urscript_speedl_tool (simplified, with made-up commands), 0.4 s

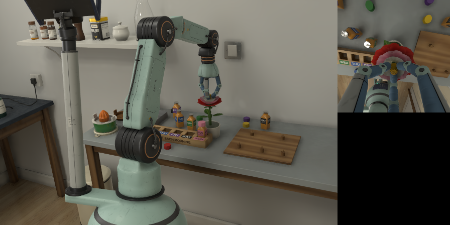R 143 505 1449, 0 100 0, 66 0 -75, 16, tips 0 -15 146, 14 8 146, -14 8 146. Base. Camera 702, -3 37 93, 100 7 0

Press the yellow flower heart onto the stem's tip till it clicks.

speedl(in_tool([0.000, 0.000, -0.067, 0.02, 0.08, 0.00]), a=5)
rq_move(183)
set_thumb([0.000, -0.028, 0.002])
set_index([0.022, 0.014, 0.001])
set_middle([-0.026, 0.016, 0.001])
set_base([0.000, 0.000, 0.000])
